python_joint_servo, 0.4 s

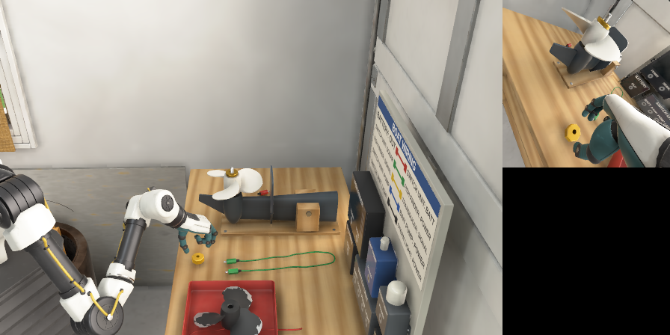R joints 1 31 127 9 -93 40, 415 -364 885, 0 0 -100, 88 -47 0, 49, tips 15 15 124, 24 79 125, 6 79 125, -10 40 66, -21 39 60. Torso joints 322. Base. Camera -476 -1125 1872, 71 46 -53, 54 -84 -1
arm.servo_j([0.026, 0.534, 2.225, 0.153, -1.629, 0.707])
arm.gripper.move(0.049)
arm.move_thumb(0.015, 0.015, 0.124)
arm.move_index(0.024, 0.079, 0.125)
arm.move_middle(0.006, 0.079, 0.125)
arm.move_ring(-0.010, 0.040, 0.066)
arm.move_little(-0.021, 0.039, 0.060)
torso.move(0.322)
base.move(0.000, 0.000, 0.000)

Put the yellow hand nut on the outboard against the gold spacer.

arm.servo_j([0.079, 0.379, 2.161, -0.051, -1.692, 0.735])
arm.move_middle(0.006, 0.079, 0.126)
